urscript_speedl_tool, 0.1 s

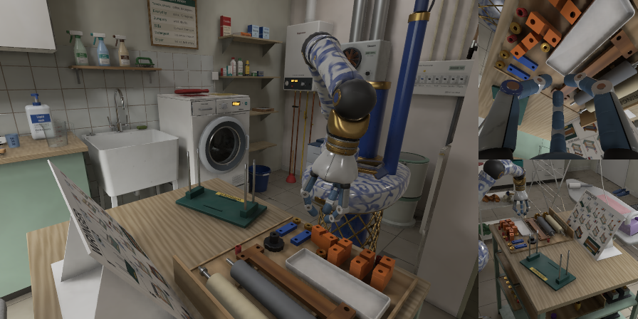R 191 286 510, -10 99 8, -65 0 -76, 22, tips 0 -19 146, 16 9 146, -16 9 146. Base. Camera 444, 0 30 95, 100 -1 0

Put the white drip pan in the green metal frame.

speedl(in_tool([0.136, -0.025, 0.017, 0.03, 0.27, 0.40]), a=5)
rq_move(216)
set_thumb([0.000, 0.000, 0.000])
set_index([0.000, 0.000, 0.000])
set_middle([0.000, 0.000, 0.000])
set_base([0.000, 0.000, 0.00])
